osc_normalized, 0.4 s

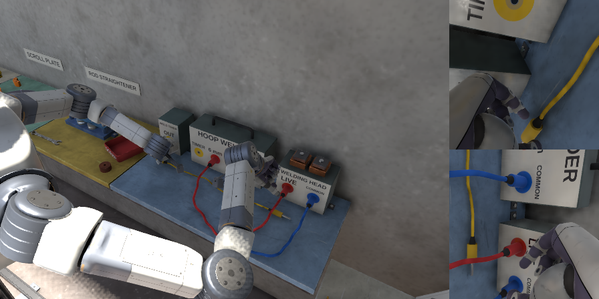R 661 -275 138, 38 -54 -75, 62 75 -23, 17, tips 15 24 124, 15 69 125, 6 43 74, -10 40 66, -22 39 60. L 555 194 22, -13 54 -83, -96 -26 -2, 17, tips 15 -25 125, 15 -69 126, 6 -43 74, -10 -40 66, -21 -39 60. Base. Camera 61 -705 853, 53 58 -62, 74 -67 1

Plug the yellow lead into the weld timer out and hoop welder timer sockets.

[0.000, 0.000, 0.000, 0.000, 0.000, 0.000, 0.63, 0.000, 0.000, 0.000, 0.000, 0.000, 0.000, 0.000, 0.000, 0.000, 0.000, 0.000, 0.000, 0.000, 0.000, 0.000, 0.000, -0.002, -0.033, 0.000, 0.000, 0.000, 0.68, -0.004, -0.026, -0.002, 0.001, 0.023, 0.000, 0.000, 0.000, 0.000, 0.000, 0.000, 0.000, 0.000, 0.000, 0.000, 0.000, 0.000, 0.000]
